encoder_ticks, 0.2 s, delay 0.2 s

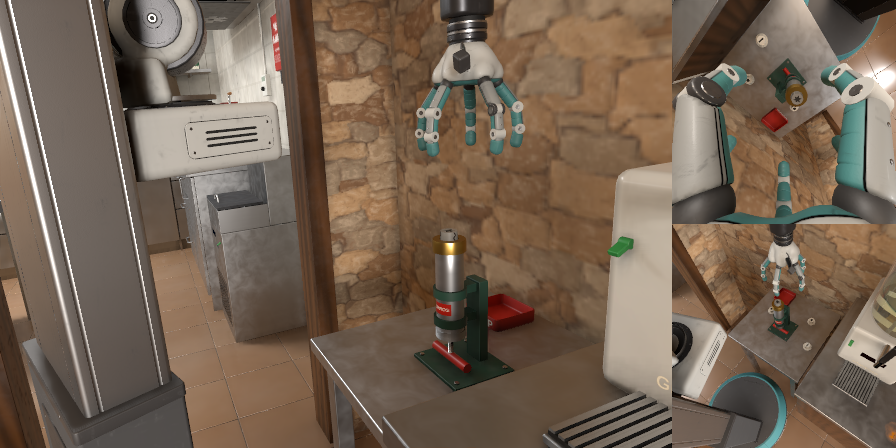R joints 29 16 120 0 44 -94, 447 -215 1148, -1 0 -100, 43 90 0, 136, tips 0 -76 147, 72 -24 147, 45 61 147, -45 61 147, -72 -24 147. Torso joints 872. Base. Camera -219 -647 1224, 63 73 -25, 74 -67 -8
2379,2235,3414,2046,2546,982,136,0,-76,147,72,-24,147,45,61,147,-45,61,147,-72,-24,147,872,0,0,2048

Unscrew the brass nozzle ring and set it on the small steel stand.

2358,2266,3435,2049,2492,1482,109,0,-67,147,56,-18,147,34,47,147,-34,47,147,-56,-18,147,872,0,0,2048
